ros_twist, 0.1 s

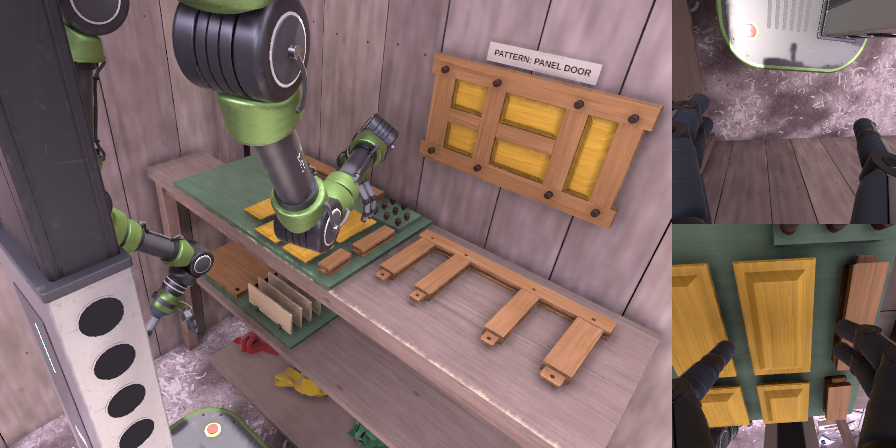R 565 5 932, 0 -3 -100, 4 -100 3, 91, tips 0 -55 145, 12 54 146, -12 54 146. L 109 221 619, -17 0 -98, -98 0 17, 126, tips 0 75 145, 12 -74 147, -12 -74 147. Base. Camera -263 -681 1574, 63 56 -54, 69 -73 5

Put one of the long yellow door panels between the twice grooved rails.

right_twist: {linear: {x: 0.000, y: 0.000, z: 0.000}, angular: {x: 0.00, y: 0.00, z: 0.00}}
right_gripper: {position: 0.092}
right_thumb: {thumb_x: 0.000, thumb_y: 0.000, thumb_z: 0.000}
right_index: {index_x: 0.000, index_y: 0.000, index_z: 0.000}
right_middle: {middle_x: 0.000, middle_y: 0.000, middle_z: 0.000}
left_twist: {linear: {x: 0.000, y: 0.000, z: 0.000}, angular: {x: 0.00, y: 0.00, z: 0.00}}
left_gripper: {position: 0.126}
left_thumb: {thumb_x: 0.000, thumb_y: 0.000, thumb_z: 0.000}
left_index: {index_x: 0.000, index_y: 0.000, index_z: 0.000}
left_middle: {middle_x: 0.000, middle_y: 0.000, middle_z: 0.000}
cmd_vel: {linear: {x: 0.000, y: 0.000}, angular: {z: 0.00}}
